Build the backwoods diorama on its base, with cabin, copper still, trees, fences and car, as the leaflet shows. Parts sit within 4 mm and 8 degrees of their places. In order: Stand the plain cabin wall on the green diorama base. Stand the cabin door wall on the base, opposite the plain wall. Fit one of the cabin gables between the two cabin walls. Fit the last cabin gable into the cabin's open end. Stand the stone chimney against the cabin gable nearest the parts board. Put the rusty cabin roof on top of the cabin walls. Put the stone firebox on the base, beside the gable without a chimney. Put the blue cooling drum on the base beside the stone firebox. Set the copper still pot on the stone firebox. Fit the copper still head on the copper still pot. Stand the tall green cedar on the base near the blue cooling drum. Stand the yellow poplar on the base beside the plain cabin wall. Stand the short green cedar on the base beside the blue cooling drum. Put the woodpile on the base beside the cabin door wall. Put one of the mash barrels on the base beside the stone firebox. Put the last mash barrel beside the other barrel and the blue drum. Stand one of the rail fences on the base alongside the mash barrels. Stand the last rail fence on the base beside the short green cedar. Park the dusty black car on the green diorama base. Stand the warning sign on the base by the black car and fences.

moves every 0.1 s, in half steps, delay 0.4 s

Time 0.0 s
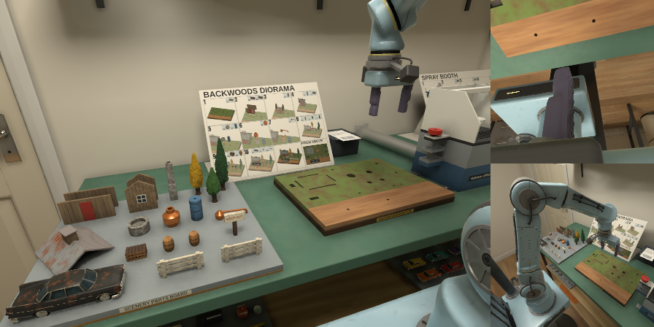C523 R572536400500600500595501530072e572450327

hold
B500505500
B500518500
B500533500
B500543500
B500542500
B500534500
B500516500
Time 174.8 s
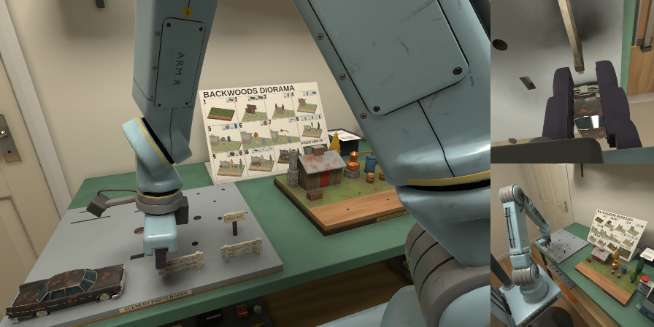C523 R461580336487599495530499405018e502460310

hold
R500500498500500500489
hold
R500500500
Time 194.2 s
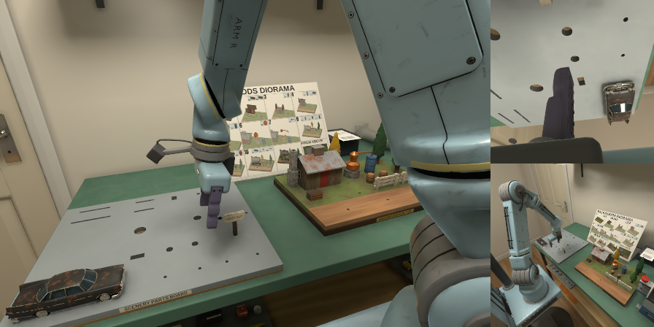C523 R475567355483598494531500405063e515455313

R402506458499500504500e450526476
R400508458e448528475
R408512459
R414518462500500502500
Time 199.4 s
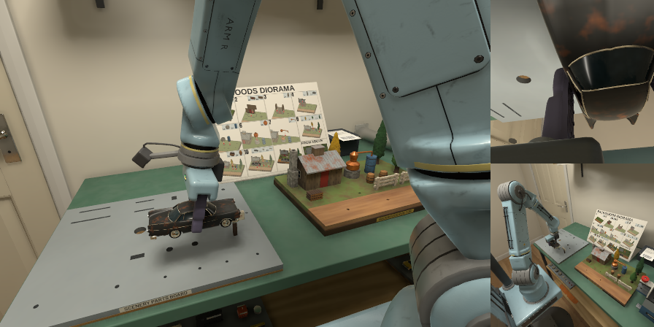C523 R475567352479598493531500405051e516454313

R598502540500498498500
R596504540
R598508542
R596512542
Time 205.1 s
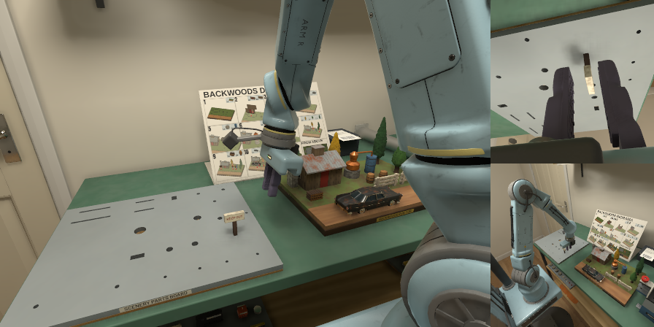C523 R505567369480598493530499405019e525454322

hold
R500502500
hold
hold
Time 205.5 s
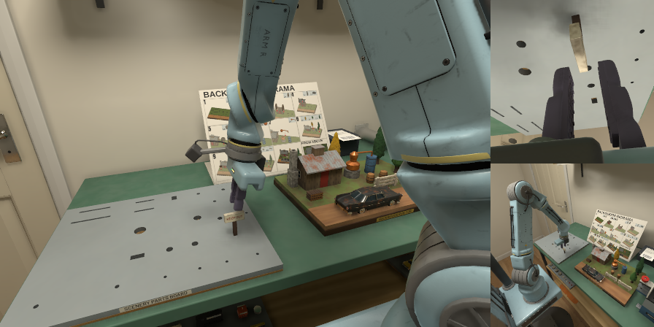C523 R490572364480598493530499405019e518456322

R500508500
R500516500
R500528498
R501534496
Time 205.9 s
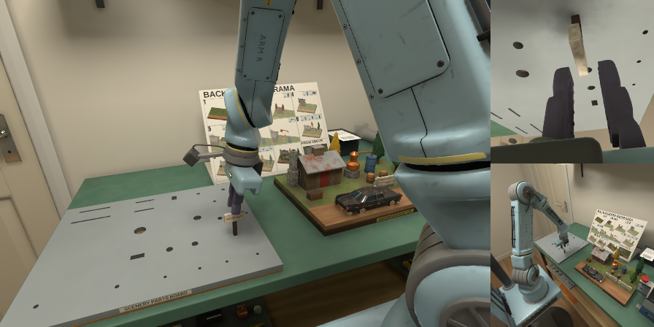C523 R490573364480598493530499405019e517457322

R501526496
R500512498
hold
R500500500
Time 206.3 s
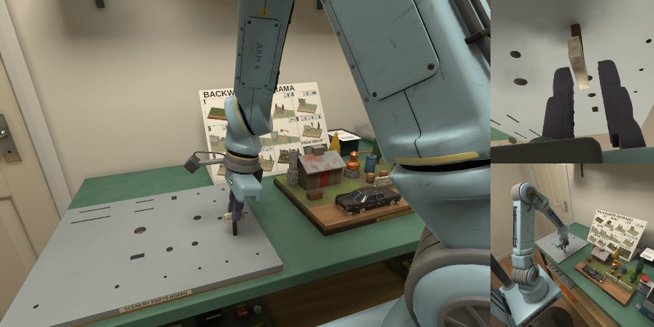C523 R490577364480598493530499405019e515458325

R500500500500500500488
hold
hold
hold
R500500500500500500497
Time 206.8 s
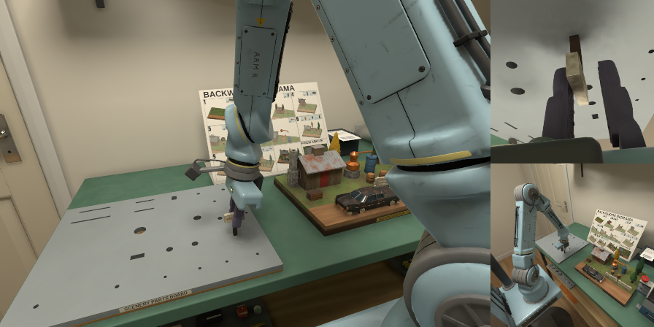C523 R490580363480598493530499405019e514460327

hold
hold
R500484500
R504468501
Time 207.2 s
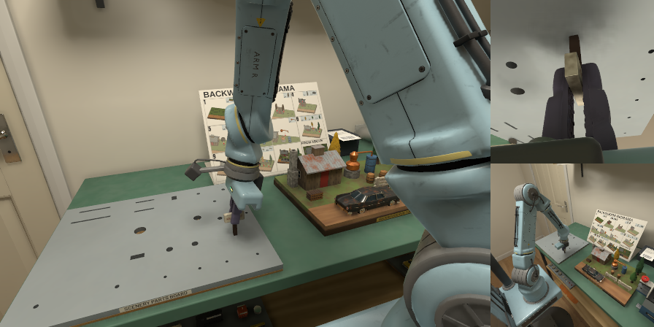C523 R490580363480598493530499405008e514460327

R521458508
R541456518
R565464531
R586476540
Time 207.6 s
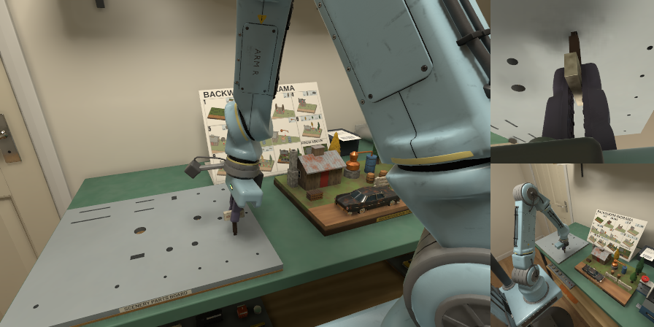C523 R490578363480598493530499405007e514459326

R595488543
R597490544
R599492544
R599494544500498500500
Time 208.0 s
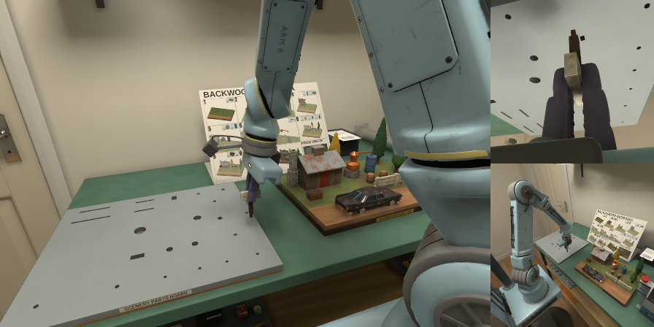C523 R501569368480598493530500405007e522455323

R599494544
R599494546
R595494544500500498500
R595494543
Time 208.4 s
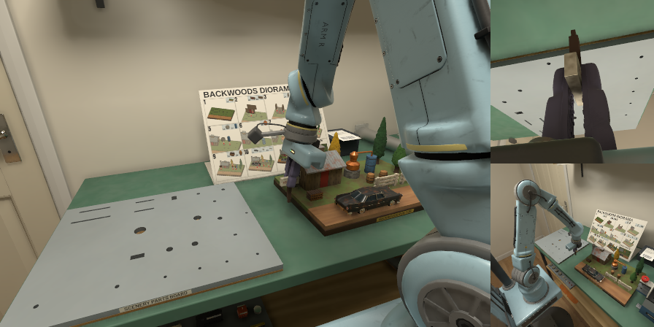C523 R522567378479598493531500405007e530455328

R598502542
R596512542500498500500
R588522540
R573530535
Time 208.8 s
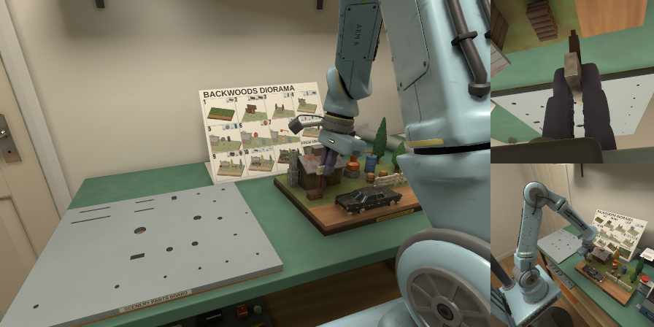C523 R544565388480598493532500405007e537457336

R549534522
R524530511
R507516504
hold
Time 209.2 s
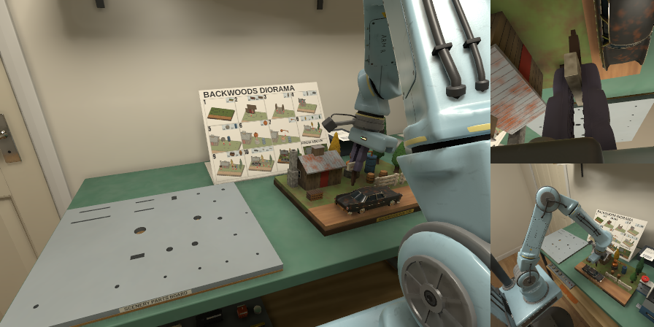C523 R564569397480598492532500405007e545462347

R500500500
hold
hold
R498504500
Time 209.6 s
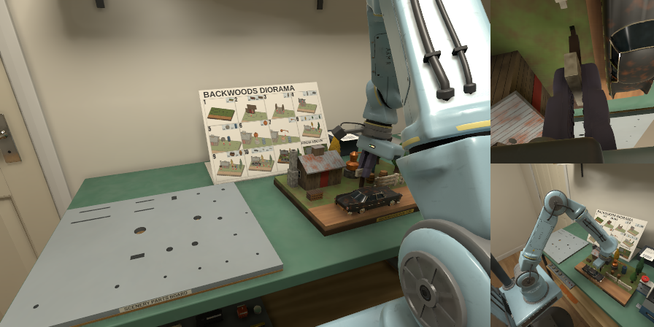C523 R569574399480598493532500405007e549467353

R496506499502500500500
R498508500
R500506498
R500506500
R500504500
R500506500
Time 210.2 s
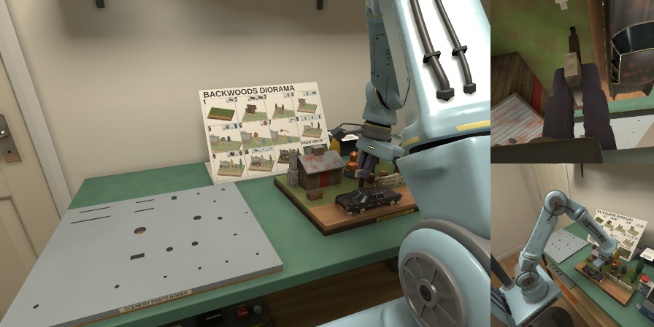C523 R568575399480598493532500405007e549467353

R500510500
R500510500
R500508500
hold
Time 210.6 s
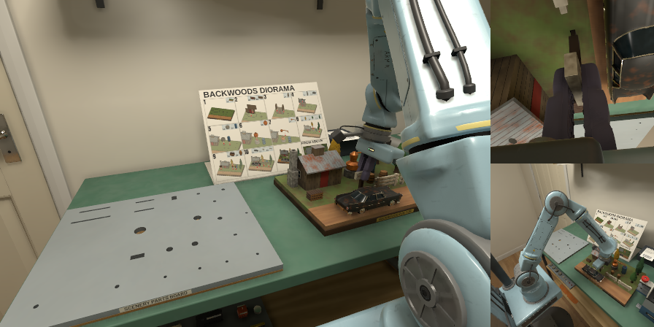C523 R568576399480598494532501405007e549467354

hold
R500502500500500500509
hold
hold
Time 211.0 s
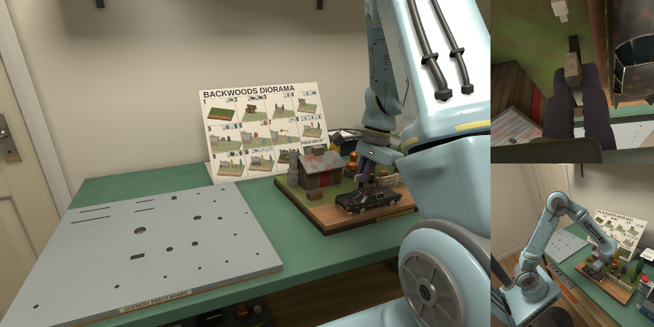C523 R568577399480598494532501405007e549468355

hold
R500498502
R499496504
R497488504
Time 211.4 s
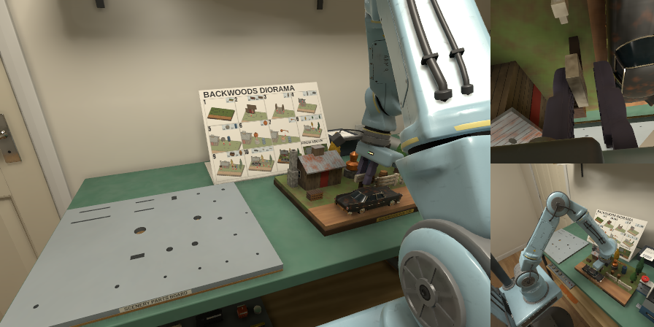C523 R569578399480598494532501405016e549468355

R500476502
R500458498500500500540
R499440494500500500540
R498424489500500500540
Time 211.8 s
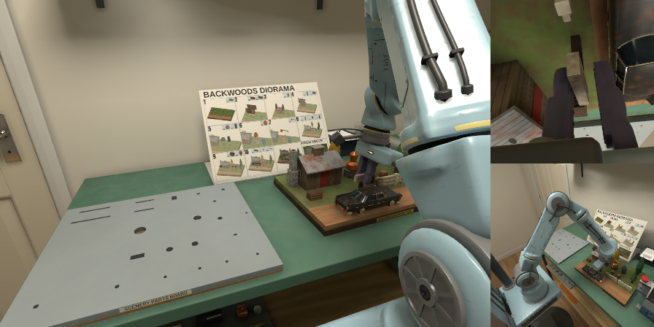C523 R568577400479598494532501405016e549468355

R497416485500500500540
R497420483500500500533
R498430481
R497448485
